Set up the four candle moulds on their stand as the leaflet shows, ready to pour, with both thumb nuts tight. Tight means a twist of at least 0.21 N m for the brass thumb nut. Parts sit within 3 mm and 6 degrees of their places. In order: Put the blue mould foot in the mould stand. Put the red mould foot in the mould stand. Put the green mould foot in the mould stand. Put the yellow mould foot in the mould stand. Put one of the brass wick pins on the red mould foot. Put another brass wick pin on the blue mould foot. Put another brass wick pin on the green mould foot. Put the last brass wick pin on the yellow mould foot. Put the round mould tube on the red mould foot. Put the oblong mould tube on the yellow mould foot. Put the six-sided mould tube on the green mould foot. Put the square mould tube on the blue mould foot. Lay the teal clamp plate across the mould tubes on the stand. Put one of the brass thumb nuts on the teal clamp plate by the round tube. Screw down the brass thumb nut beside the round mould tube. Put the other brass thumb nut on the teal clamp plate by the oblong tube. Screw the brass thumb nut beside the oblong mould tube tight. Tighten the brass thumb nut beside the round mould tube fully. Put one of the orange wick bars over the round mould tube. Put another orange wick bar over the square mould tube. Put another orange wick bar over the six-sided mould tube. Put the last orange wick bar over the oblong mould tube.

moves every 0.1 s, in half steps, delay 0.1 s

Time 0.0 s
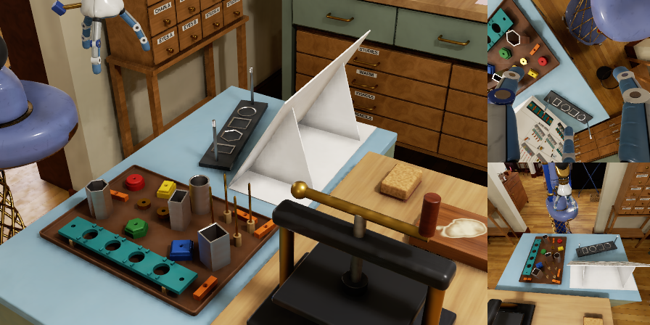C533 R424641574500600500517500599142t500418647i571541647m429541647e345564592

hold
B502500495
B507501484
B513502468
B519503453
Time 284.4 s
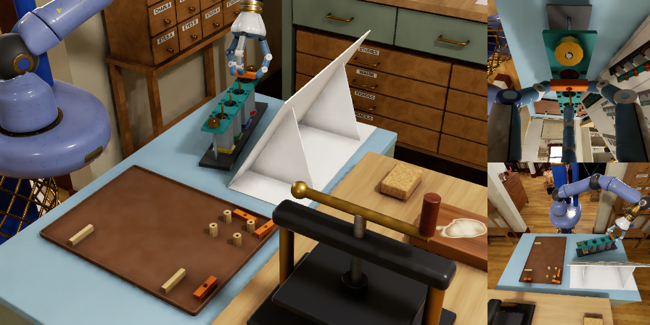C533 R497679620485588455569477431050t500462646i533520646m480512643e427616633

R500510500t500509498i491489497m498501501
R500510500i492489497m498501501
R500508500
hold
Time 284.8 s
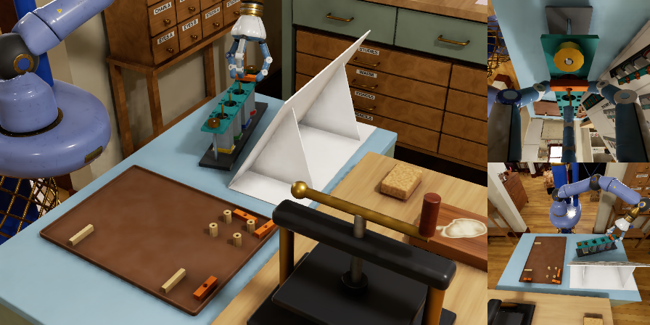C533 R497681620485588455569476431052t500462646i533520646m478512644e427617633

R500498500
hold
hold
hold
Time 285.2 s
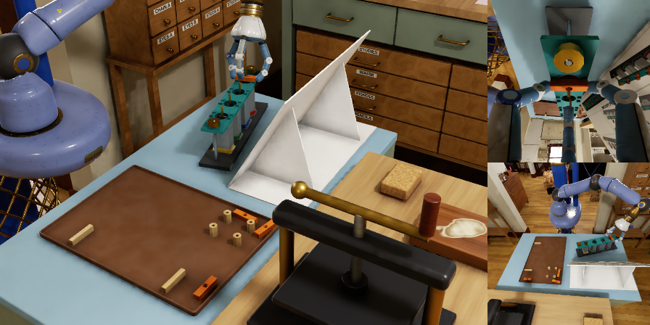C533 R497681620485588455569477431052t500462646i533520646m478513644e427617633

hold
hold
Rt500505499i496494499
Rt500501500i500499500
Rt500499500i501500500
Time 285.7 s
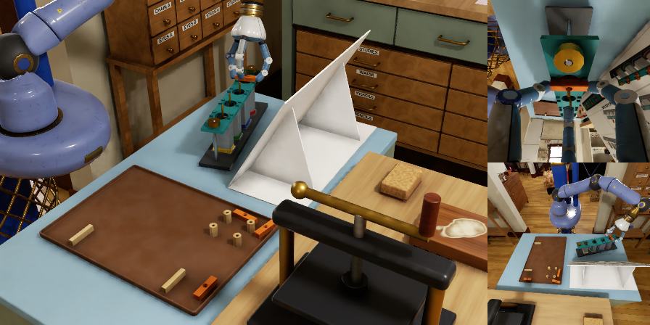C533 R497681620485588455569477431052t500462646i533521647m478513644e427617633

Rt500498500i501500500m498501500
Rt500498500i501500500m497502500
Rt500497500i502501500m497502500
Rt500493500i507503500m489507502
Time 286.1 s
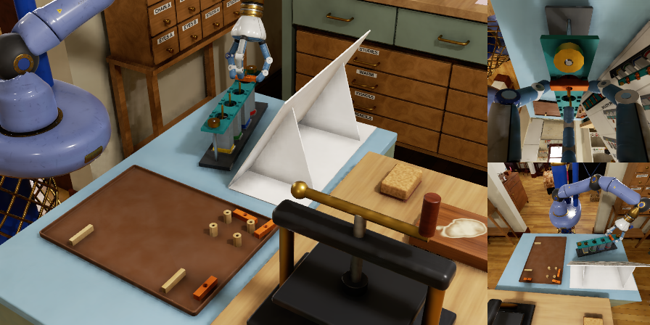C533 R497681620485588455569477431057t500459647i535522647m476514644e427617633

Rm486508502
Rt500497500i504501500m488507502
Ri500499500m493504501
R498490498i499499500
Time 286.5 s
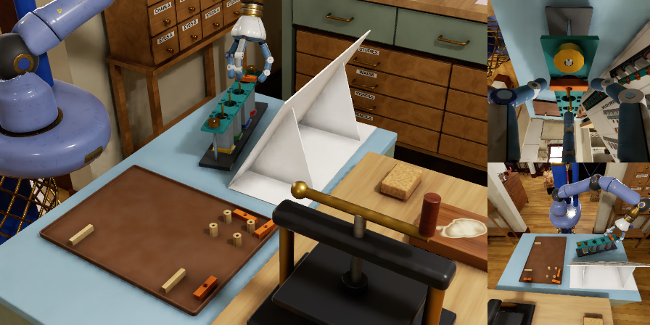C533 R497681620485588455569477431075t500453647i541524647m463522646e427617633

R498472498m498501500
R497450488502496500500
R497428468502492500500
R494426443504488500500t500499500i501500500m499501500
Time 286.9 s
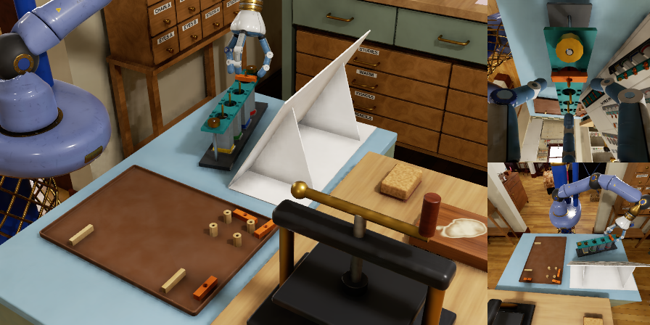C533 R497673618486588455570477433076t500454647i540523647m461523646e425611632

R490446417504482500500
R486474398504478500500
R485494390504476498500m499500500
R487506388504476498500
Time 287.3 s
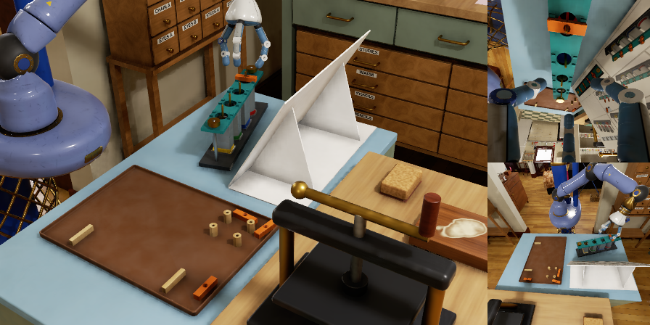C533 R495664600492590457579479442077t500453647i540523647m460524646e418596626

R487510390504474500500e481458466
R487510390504474500500e486464464
R487508390502474498500
R487508388502476498500
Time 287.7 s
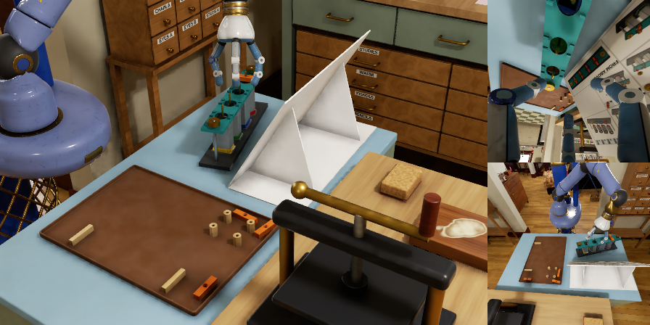C533 R493666576500591459588481457078t500453647i541523647m460523646e415588617

R487510388502476498500
R487510388500474498500
R487510390500474498500
R487510390500474498500
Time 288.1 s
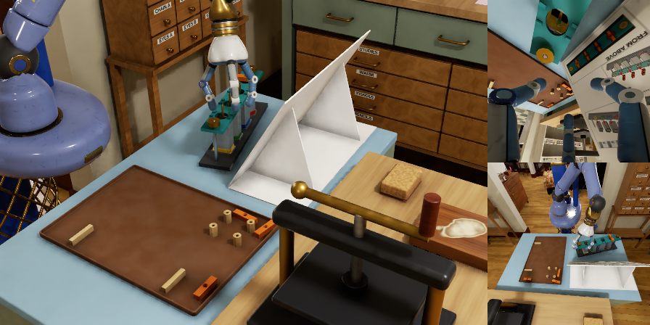C533 R490668552508592461595480474078t500453647i541523647m460523646e414583605

R487510390500474498500
R487508390500476496500
R487510390498476496500
R487510390498474498500
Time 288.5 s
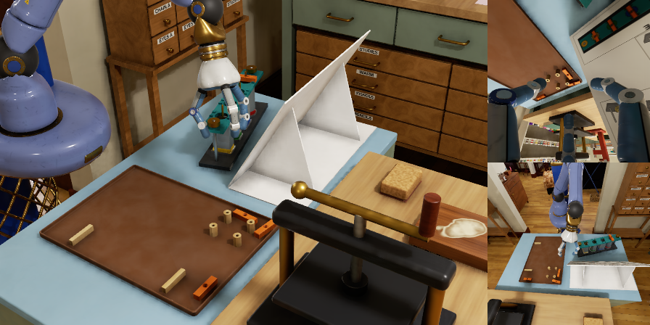C533 R488671529517592464597479491078t500453647i541523647m460523646e415580590

R487510390498474498500
R489508390498476496500e502506426
R487508390496476496500
R489510390496474496500
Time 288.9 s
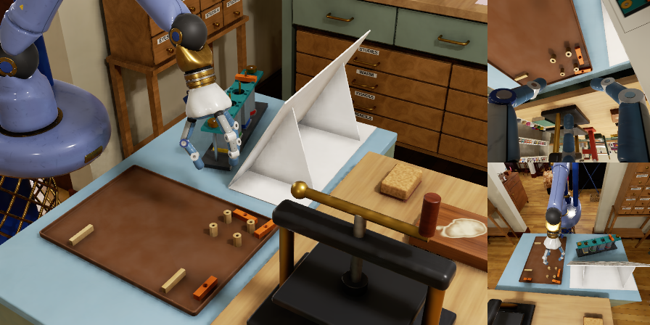C533 R486673505524591466597478510078t500453647i541523647m460523646e415582574

R487510388496474496500
R487512388496476496500
R489510390494476495500
R489514392494474495500
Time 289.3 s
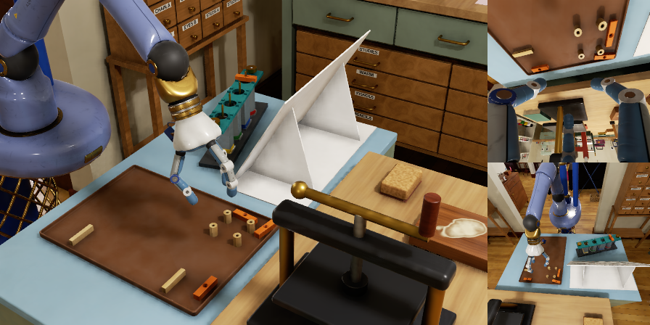C533 R483675482532589469593476528078t500453647i541523647m460523646e413587555

R489520392495476493500
R490540406495480493500
R493570433494484495500
R498588464
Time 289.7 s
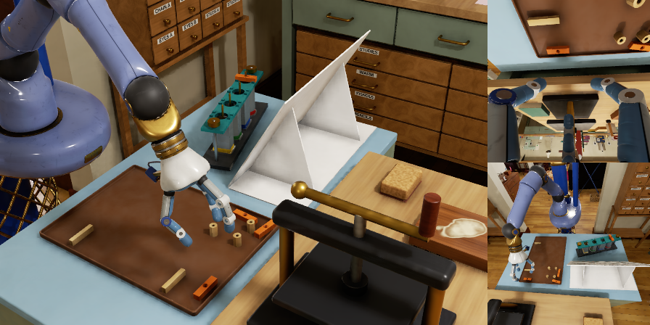C533 R481681461539587471587475544078t500453647i541523647m459523646e411597537

R501588486
R502574500500498498500e512534481
R502552502e509524489
R500532502e505514492
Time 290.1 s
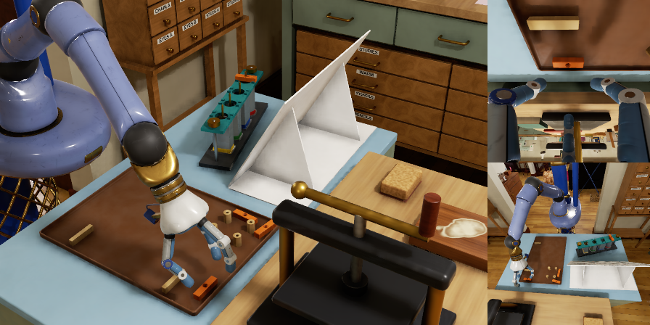C533 R481698458541587472585475546078t500453647i541523647m459523646e413604532

Re500506496
hold
hold
hold
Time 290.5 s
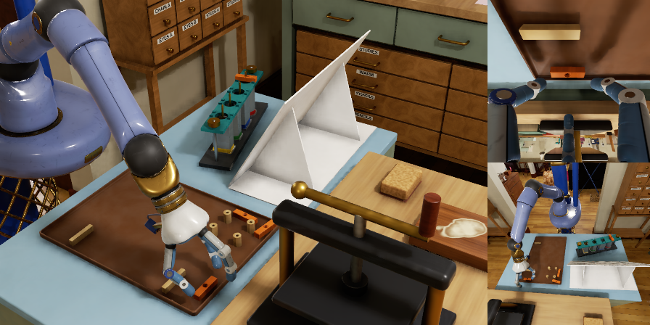C533 R481701458541587472585475546078t500453647i541523647m459523646e413605532

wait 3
R500514498500502500500
R498526498
R498530498500502500500
R498522500
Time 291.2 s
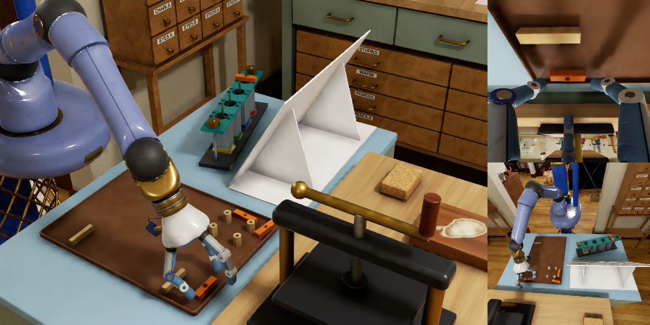C533 R481704457541587471585475546078t500453647i541523647m459523646e413607531

R500514500
hold
Rt500503500i498499500m502499500
Rt500508500i493496500m507496500
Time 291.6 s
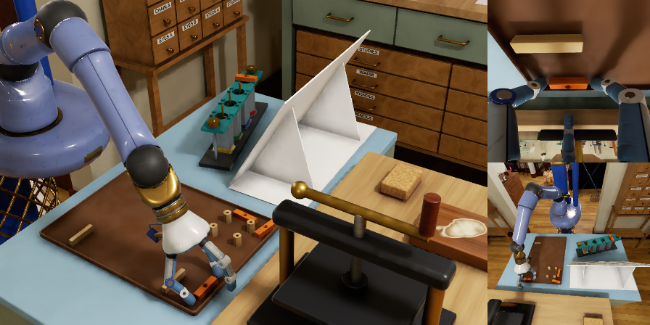C533 R481707457541587471585475545077t500453646i540523647m459523646e413608530

Rt500501500i499499500m501499500
Rt500505499i493496499m507496499
R500496500t500510498i488492497m513493497
R500480500t500512498i485491496m515491496
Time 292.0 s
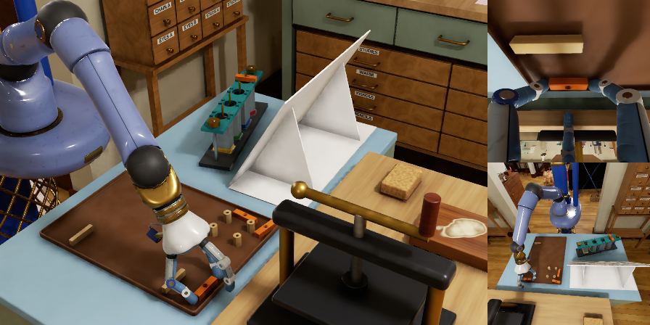C533 R481707457541587471586475545065t500459646i535520646m465520646e413608530

R500458502500502500500t500510498
R501430514500504502500t500513498i488489497m508496499
R503412532502506502500i490487497
R506414557504514502500i491486497
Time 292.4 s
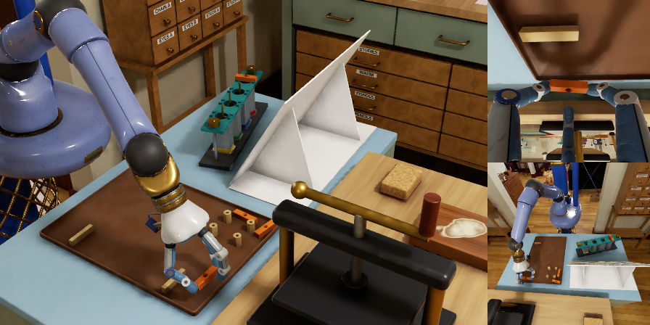C533 R481699458540587471586475544050t500462646i529522645m478512643e413603533

R508430579506520503500m501499500
R510450598506524505500t500508498i494487498m497501501
R509468607506526505500t500506499i497488499m494503502
R509478611506528505500t500504499i498490499m493504502
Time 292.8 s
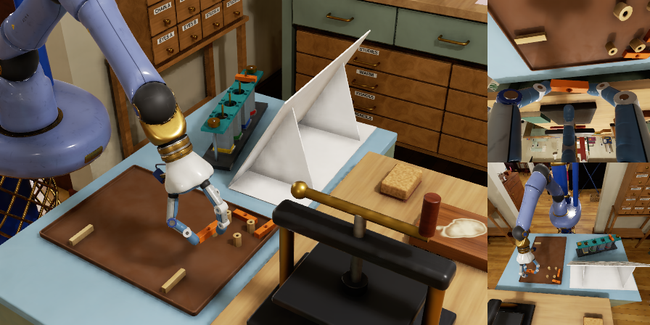C533 R482683477534588468592475530050t500462646i531522646m480512644e415588555

R508480613506528505500i498492499m494504502
R510482614505528507500i496493499m497502501
R511482612503528506500t500509498i491490497m502499499e515490604
R511482612504528504500t500512497i487488495m508495497e511494604
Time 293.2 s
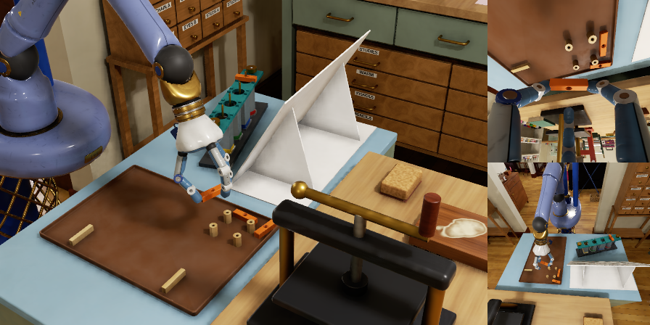C533 R484679500525590465597477510056t500461647i533520647m474515646e418583576

R510482614502528504500t500513497i486487495e506498597
R511482612502528504500e501502591
R511482612502530504500t500511497i490487496m501500500
R511482612500530504500t500509498i493488497m497502501
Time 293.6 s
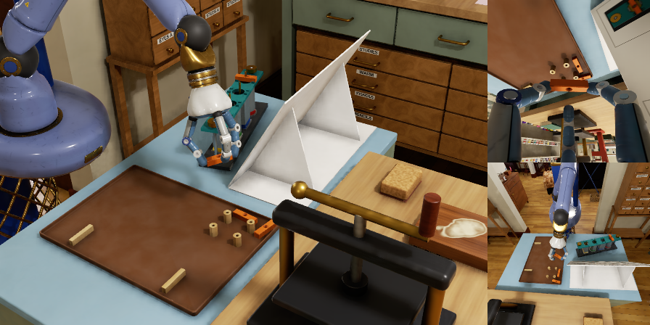C533 R486675524516591463597479490049t500462646i531521646m481511643e418583595

R512482614498528504500t500507499i495489498m495503502
R513482612498528502500t500506499i497490499m494503502
R511482612498528502500t500506499i497491499
R511482612498528502500i495491498
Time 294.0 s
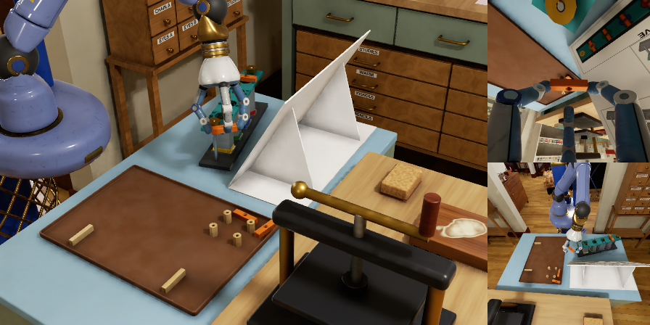C533 R488671547507591459593480470054t500461647i533520647m476514645e416586611

R511482612498528504500t500508498i492490497m501500499
R510482614498528504500t500509498i491490497m502499499e502534559
R510482614496528502500t500510498i490489497m503498499
R510484614494528501500i490488496m503498499
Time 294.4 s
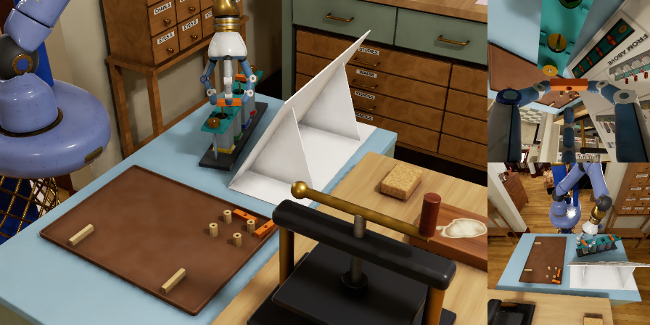C533 R489668571497590457586480452054t500462647i533520647m476514644e415592623

R511484610494528501500
R511484610494528501500t500509498i491489497m501500500
R509488607494526501500t500508498i492490497m498501501
R508510583496520500500i493490498
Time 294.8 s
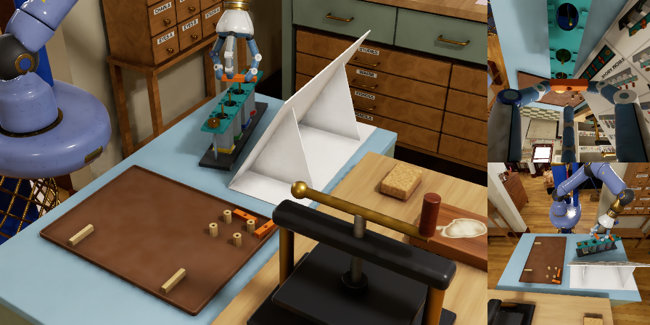C533 R491664594488588454574478437052t500462647i533520647m478513644e418601630

R504534555498514500500t500507498i494491498m497502501
R503540526
R501532508t500508498m499500500
R500518500t500510498i490488497m503498499
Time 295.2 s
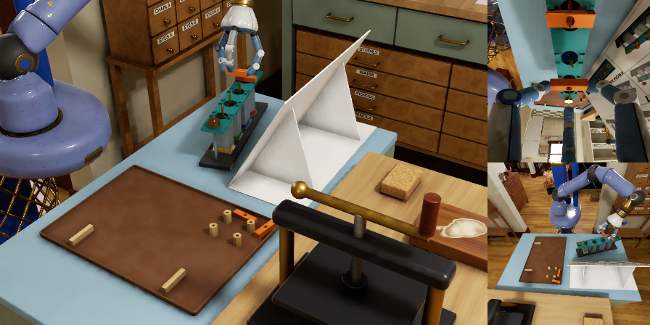C533 R492670604484587454569476432054t500461647i533520647m476514645e421606633

R498506500500500500500t500511498i489487496m504497499
Rm504498499
Ri490488496m502499499
Rt500509498i492489497m499501500
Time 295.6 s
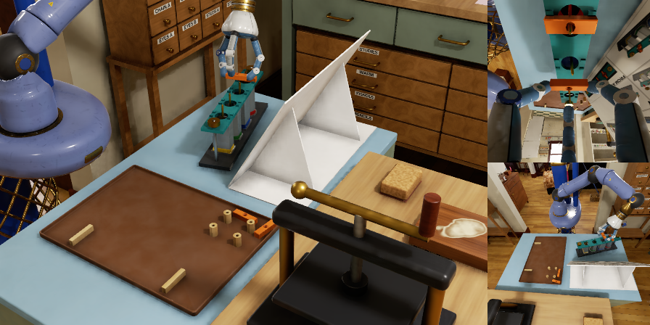C533 R492671604484587454569476431051t500462647i533520647m479512643e421607633

Rt500507498i494491498m496502501
Rt500506499i495492499m495503502
Rm495503502
Rt500508498i492490497m499500500
R500500500t500509498i491490497m502499499
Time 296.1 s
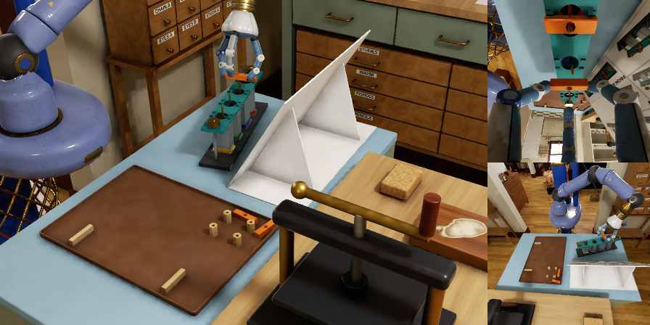C533 R492671604484587454569476431055t500462647i533520647m474515645e421607633

hold
R504502500i491489497m502499499
R506506503
R508508503502500500500
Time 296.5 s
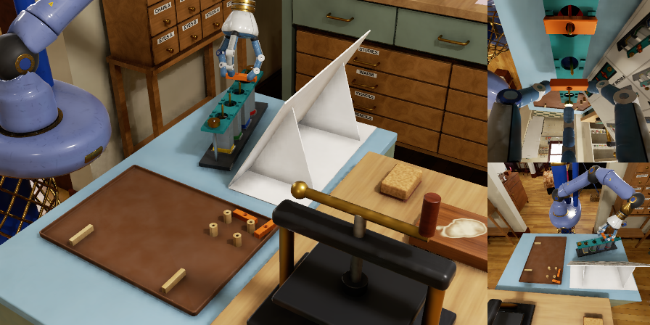C533 R492671604484587454569476431053t500462647i533520647m476513644e421607633

R508508503
R504508500
R502510500500500498500
R500510500t500508498i492490497
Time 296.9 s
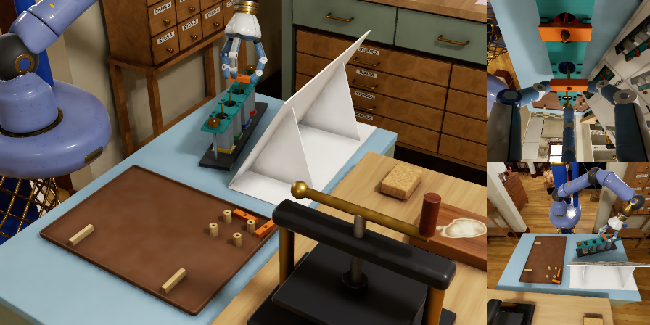C533 R494674605484588455569477431053t500462647i533520647m477513644e423608633

R498510500
R498510500
R498510500e499506508
R496510500e497506510
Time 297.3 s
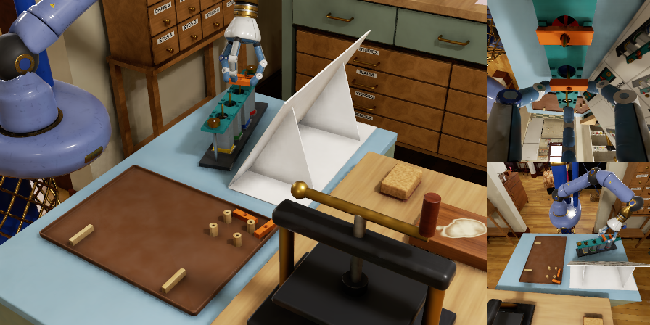C533 R493676605485588455569476431053t500462647i533520647m477513644e422609633

R496510500t500509498i491489497
R496510500
R496510500
R498510500
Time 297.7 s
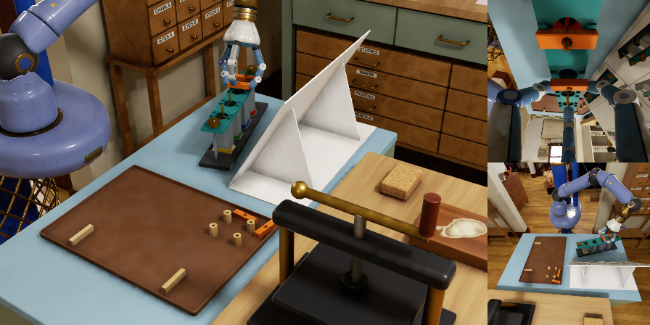C533 R493678605485588455569476431053t500462647i533520647m477513644e422610635

R500510500
R500510500
R498510500
hold
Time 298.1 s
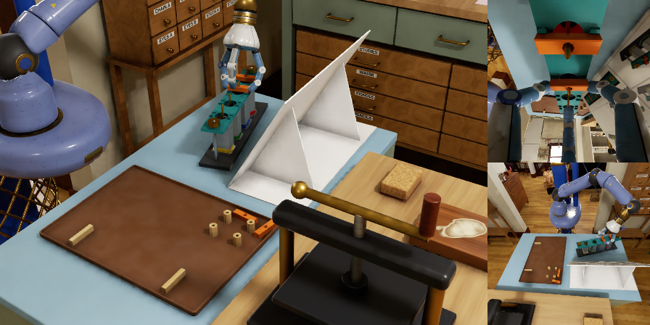C533 R493680605485588455569476431053t500462647i533520647m477513644e422610635

hold
hold
hold
R500502502
